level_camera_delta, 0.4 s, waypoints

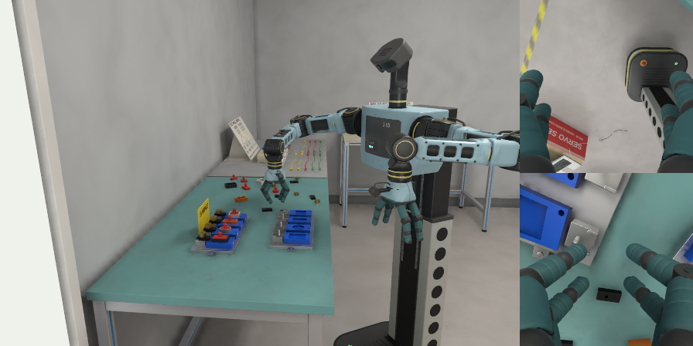R 51 530 1611, 0 100 0, -96 0 -27, 35, tips 19 -25 131, 19 26 131, -19 26 131, -19 -26 131. L 353 422 1007, 0 100 0, -37 0 93, 112, tips 19 66 131, 19 -66 131, -19 -66 131, -19 66 131. Base. Camera 621, -1 25 97, 100 3 0

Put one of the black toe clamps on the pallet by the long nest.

R483515555500602500499t500500500i500500500m500501500r500500500 L500500500 B500500500
